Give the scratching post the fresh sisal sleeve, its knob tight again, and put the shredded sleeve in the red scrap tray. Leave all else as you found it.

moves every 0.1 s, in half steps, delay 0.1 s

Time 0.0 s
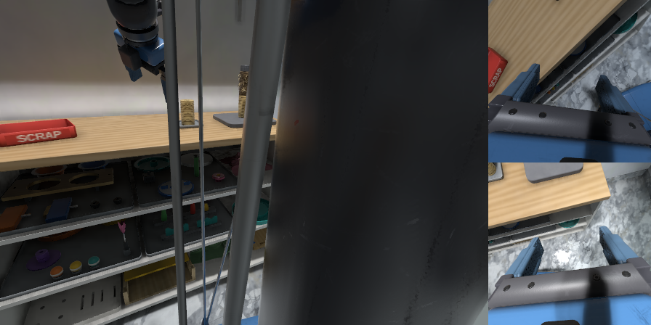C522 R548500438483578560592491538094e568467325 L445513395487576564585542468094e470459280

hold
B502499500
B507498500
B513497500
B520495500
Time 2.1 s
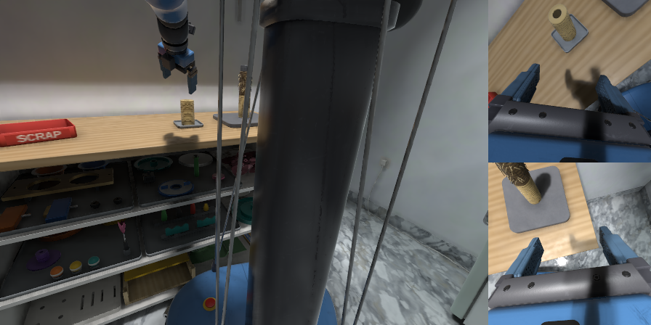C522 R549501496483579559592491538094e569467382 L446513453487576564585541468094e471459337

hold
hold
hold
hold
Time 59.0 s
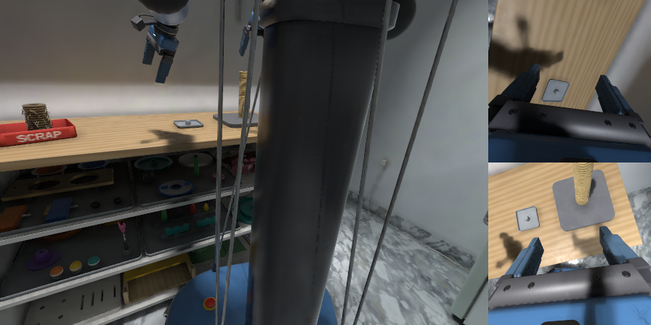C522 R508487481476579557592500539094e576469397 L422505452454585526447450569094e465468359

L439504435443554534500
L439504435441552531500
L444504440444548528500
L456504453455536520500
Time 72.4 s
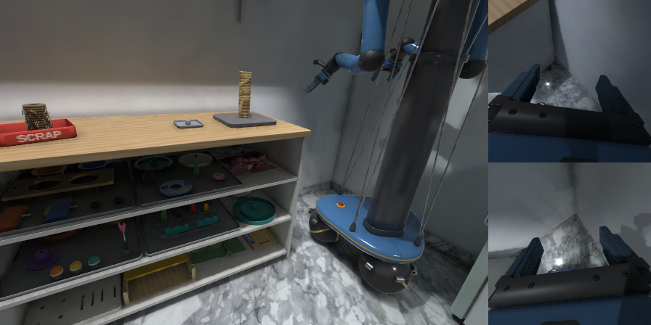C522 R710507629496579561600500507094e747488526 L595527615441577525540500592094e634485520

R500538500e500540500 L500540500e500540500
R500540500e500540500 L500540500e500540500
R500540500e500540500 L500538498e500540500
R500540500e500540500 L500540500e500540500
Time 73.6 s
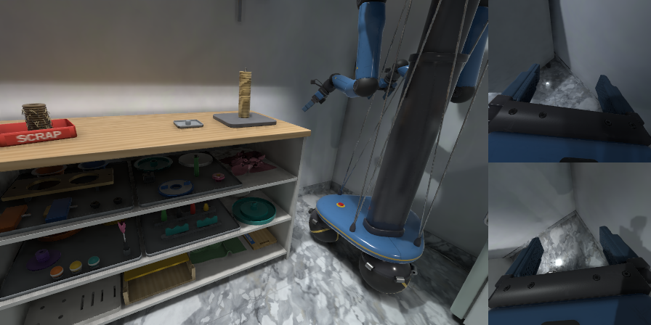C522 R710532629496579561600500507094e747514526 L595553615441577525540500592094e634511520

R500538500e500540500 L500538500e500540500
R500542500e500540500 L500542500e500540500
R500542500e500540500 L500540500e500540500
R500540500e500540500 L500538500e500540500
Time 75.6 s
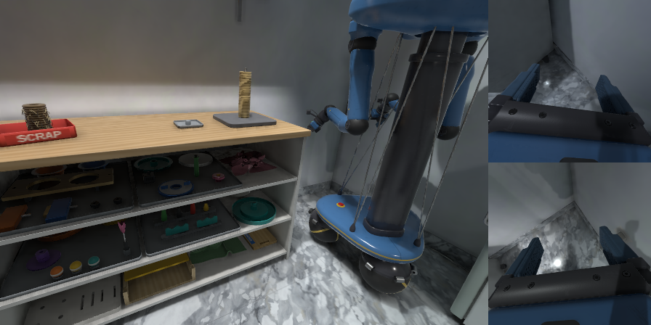C522 R710577629496579561600500507094e747559526 L595597615441577525540500592094e634556520

R500530500e497540504 L500532500e500540500
R500524500e497536506 L500524500e500536500
R500520500e500526502 L500518500e500526500
R500514500e500514500 L500512500e500514500
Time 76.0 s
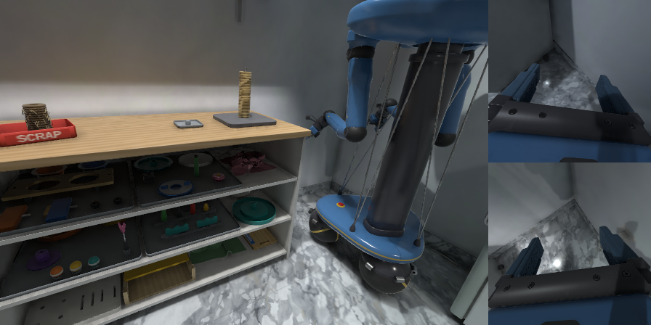C522 R710585629496579561600500507094e747567527 L595605615441577525540500592094e634564520

hold
hold
hold
R500504500 L500504500
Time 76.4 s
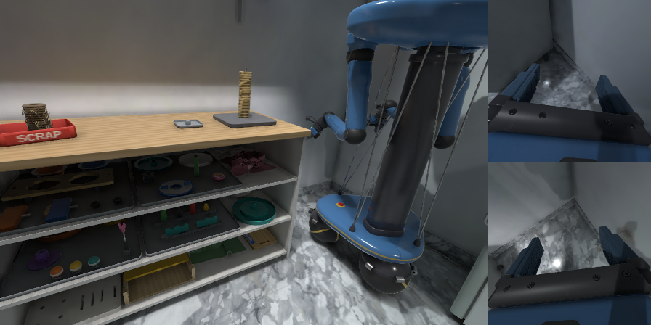C522 R710586629496579561600500507094e747569527 L595606615441577525540500592094e634566520

R500510500e500508500 L500510500e500508500
R500516500e500518500 L500516500e500518500
R500524500e500526500 L500524500e500526500
R500530500e500532500 L500530500e500532500
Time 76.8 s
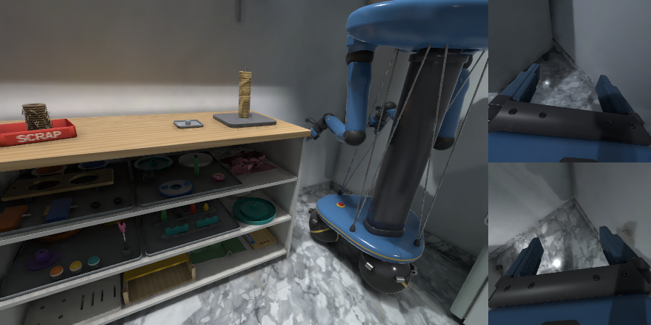C522 R710589629496579561600500507094e747571527 L595609615441577525540500592094e634568520

R500536500e500538500 L500536500e500538500
R500542500e500540500 L500542500e500540500
R500548500e503540496 L500548500e500540500
R500552498e503540496 L500550500e500540500
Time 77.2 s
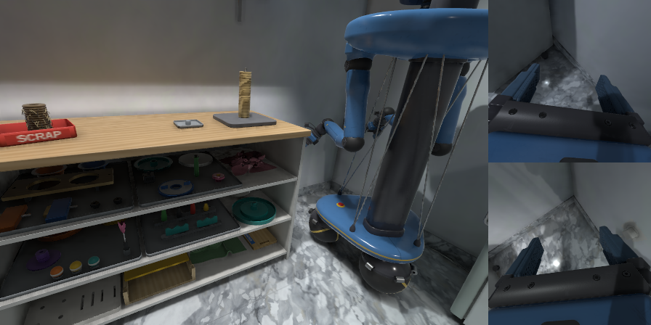C522 R710598629496579561600500507094e747579527 L595618615441577525540500592094e634576520

R500546500e502540498 L500548500e500540500
R500540500e500540500 L500542500e500540500
R500538500e500540500 L500538500e500540500
R500540500e500540500 L500538500e500540500
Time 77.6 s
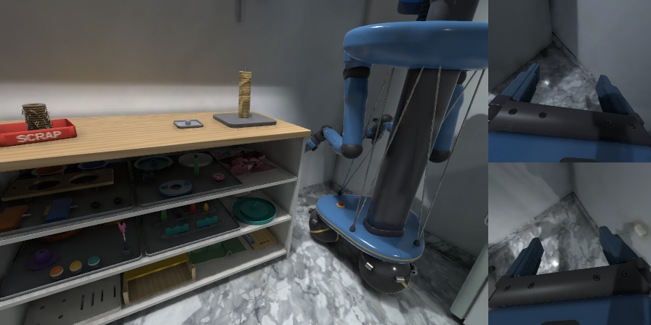C522 R710608629496579561600500507094e747587526 L595628615441577525540500592094e634585520

R500538500e500540502 L500538500e500540500
R500538500e500540502 L500540500e500540500
R500538500e500540502 L500538500e500540500
R500540500e500540500 L500540498e500540500
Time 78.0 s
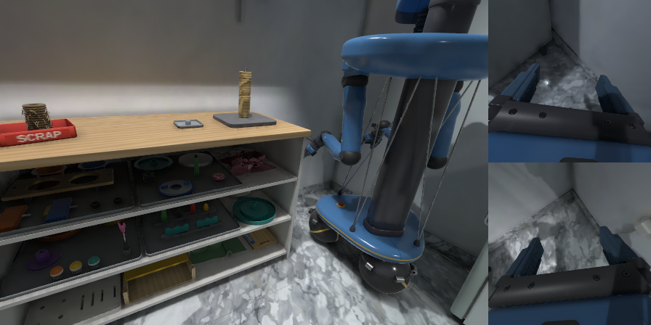C522 R710617629496579561600500507094e747596526 L595637615441577525540500592094e634594520

R500540500e500540500 L500540498e500540500
R500538500e500540502 L500538500e500540500
R500540500e500540500 L500540500e500540500
R500540500e500540500 L500542500e500540500
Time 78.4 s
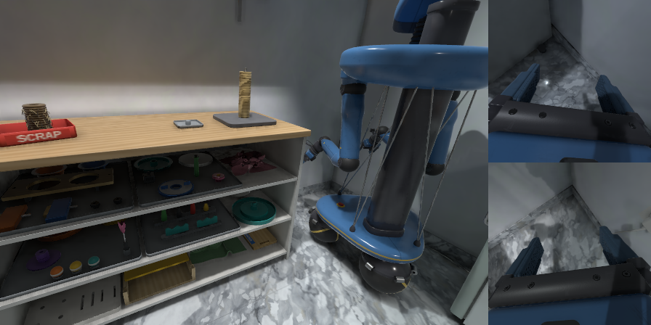C522 R710625629496579561600500507094e747605526 L595645615441577525540500592094e634602520

R500540500e500540500 L500540500e500540500
R500538500e500540502 L500538500e500540500
R500540500e500540500 L500540500e500540500
R500540500e500540500 L500540500e500540500
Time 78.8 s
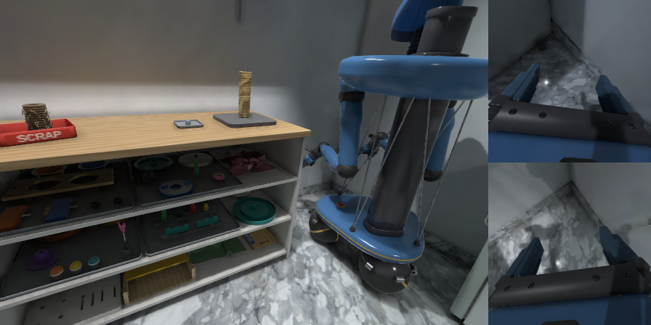C522 R710635629496579561600500507094e747614526 L595655615441577525540500592094e634611520

R500540500e500540500 L500538500e500540500
R500536500e500540502 L500536500e500540500
R500538500e500540500 L500540500e500540500
R500538500e500540500 L500540500e500540500
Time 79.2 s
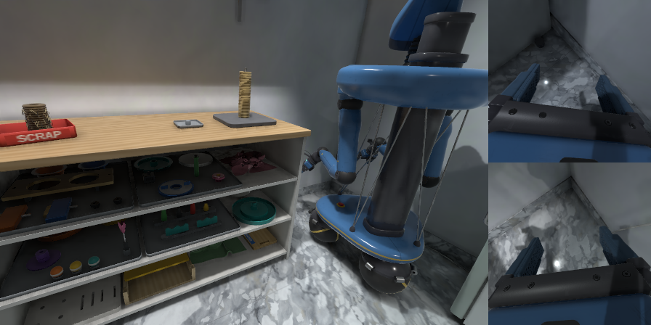C522 R710643629496579561600500507094e747623526 L595663615441577525540500592094e634620520

R500540500e500540500 L500540500e500540500
R500540500e500540500 L500540500e500540500
R500540500e500540500 L500540500e500540500
R500540500e500540500 L500538500e500540500
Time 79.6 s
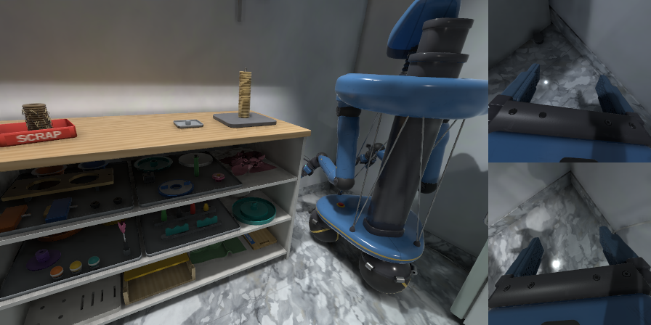C522 R710652629496579561600500507094e747632526 L595673615441577525540500592094e634629520

R500540500e500540500 L500538500e500540500
R500540500e500540500 L500540500e500540500
R500538500e500540500 L500540500e500540500
R500538500e500540500 L500538500e500540500
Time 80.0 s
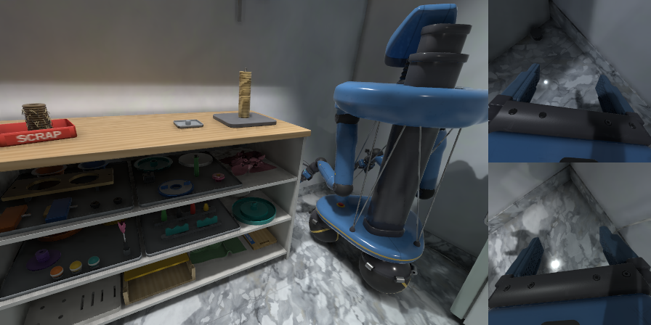C522 R710660629496579561600500507094e747641526 L595680615441577525540500592094e634638520

R498538500e500540500 L500538500e500540500
R498540500e500540500 L500538500e500540500
R500536500e500540502 L500536500e500540500
R500528500e497540504 L500530500e500540500
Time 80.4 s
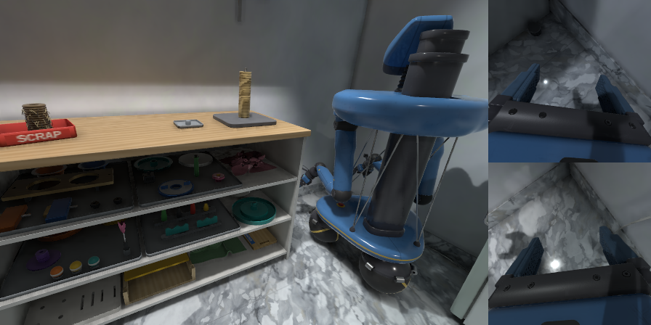C522 R709669629496579561600500507094e747650526 L595689615441577525540500592094e634647520

R500522500e497532504 L500522500e500532500
R500516500e500520500 L500514500e500520500
Re500508500 L500508500
hold
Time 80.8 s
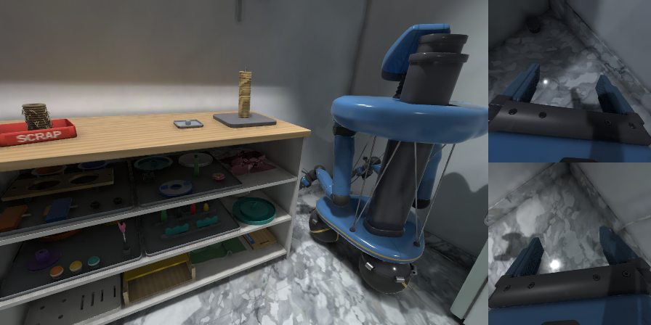C522 R709674629496579562600500507094e747657527 L595694615441577525540500592094e634654520

hold
L496502499500498500481
L476512497498490498500
L452524493499478494500
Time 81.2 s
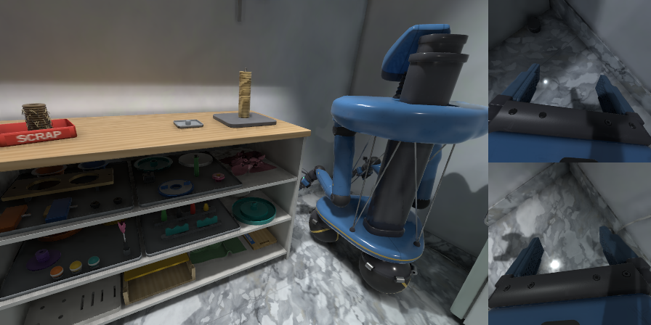C522 R709674629496579561600500507094e747657527 L595694615441577525539500592094e635654521

L429536490499464494500
L411546487499456494500
L403548485499454496500
L401548485498452500500
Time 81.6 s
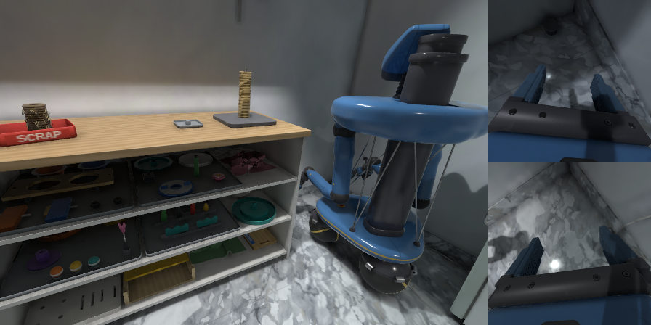C522 R709674629496579561600500507094e747657527 L580702613441580510516499599075e638656530

L401548487498450502500
L403548485497452504500
L405548486497454507500
L411552487498458510500
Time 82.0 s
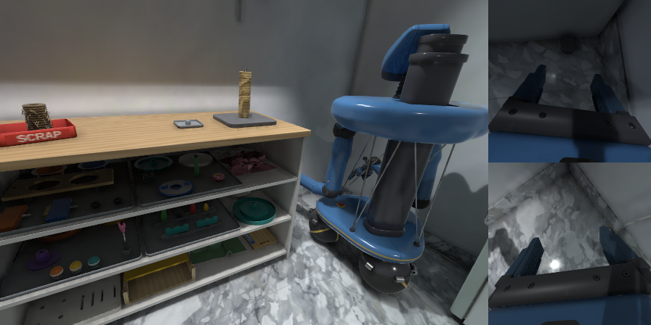C522 R709674629496579561600500507094e747657527 L558713610441580487479501598075e632658548

L427558488498468508500
L445564487499478506500
L465560491499488504500
L481550494
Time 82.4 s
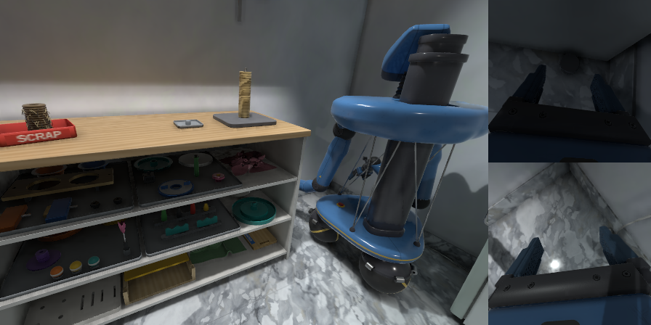C522 R709674629496579561600500507094e747657527 L541728606442576470454500589075e621656563

L493530497
hold
hold
hold
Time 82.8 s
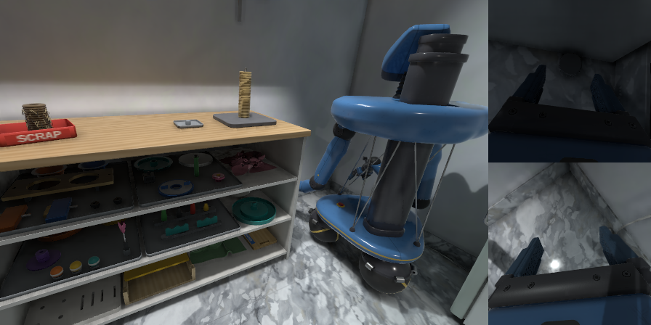C522 R709674629496579561600500507094e747657527 L539733606442576470454500589075e618654566

L489514496
L477528492
L474532489
L476530487
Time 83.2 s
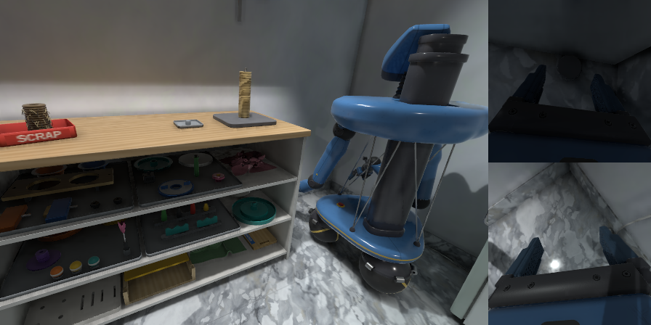C522 R709674629496579561600500507094e747657527 L536737605442576470454500589075e615654568

L480526490
L481524492500500502461
L483522491
L485520491
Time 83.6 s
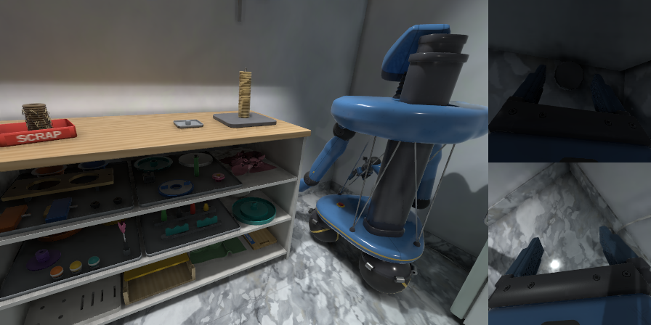C522 R709674629496579561600500507094e747657527 L532742603442575470454500589075e610651572

L491512496
hold
hold
hold
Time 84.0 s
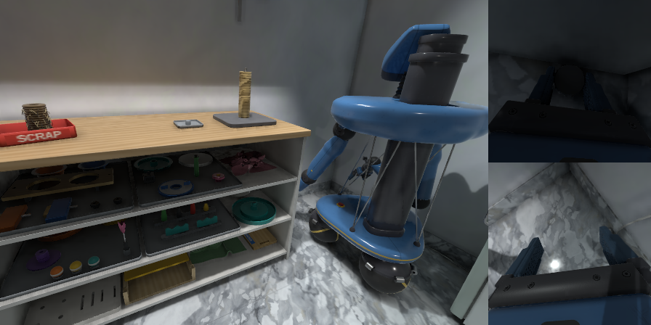C522 R709674629496579561600500507094e747657527 L530745601441575470454500589047e606649575

hold
hold
L507482503
L515464507
L522452510
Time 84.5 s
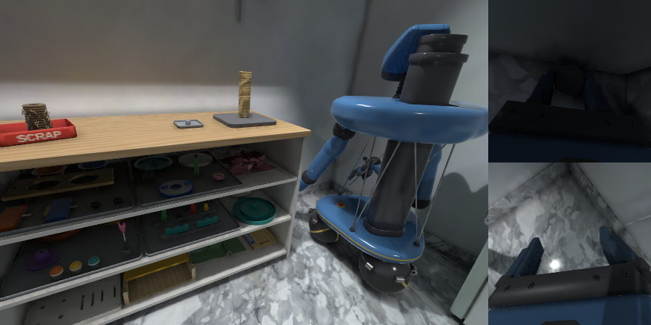C522 R709674629496579561600500507094e747657527 L531744602442575470454500589047e608650574

L528442514500500500500
L533432517
L539426522
L541424522
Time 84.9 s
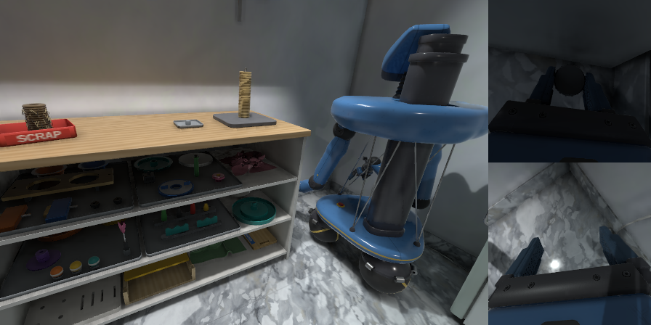C522 R709674629496579561600500507094e747657527 L537731605442576470454500589047e617654566

L539426520
L532438516
L522454512
L513476507
